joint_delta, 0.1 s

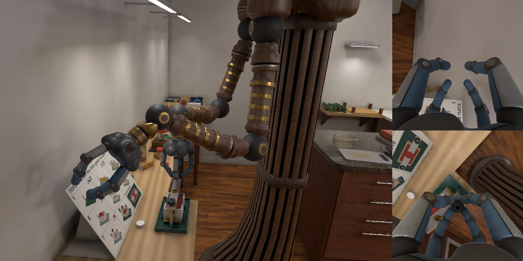R joints -32 19 -30 88 9 -104 -116, 408 241 1055, 0 0 -100, -100 1 0, 28, tips 0 -23 178, 23 -1 178, 0 24 178, -25 0 178. L joints -81 -13 116 113 0 -63 -150, 608 719 1258, 61 56 -55, 21 56 80, 54, tips 0 37 178, 37 0 179, 0 -37 179, -37 0 178. Torso joints 712. Base. Camera 293 1374 1659, 3 -94 -33, -100 -5 4

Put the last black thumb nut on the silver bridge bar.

R502499500502500498498485t501506497i490500495m501490495r509500496 L500501500501500500500501t500499500i499499500m500500500r501501500 B500500500
